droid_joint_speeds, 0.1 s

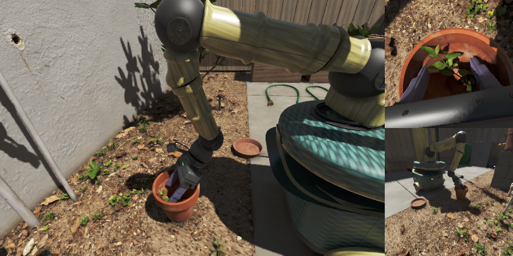R joints -16 69 -13 129 153 61 14, 502 98 115, 54 35 -76, 44 -89 -10, 72. Torso joints 72. Camera 314 455 586, 24 -83 -51, -97 -24 -6

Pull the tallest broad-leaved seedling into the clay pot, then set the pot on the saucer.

[0.00, 0.00, 0.00, 0.00, 0.00, 0.00, 0.00, 0.28, 0.000]
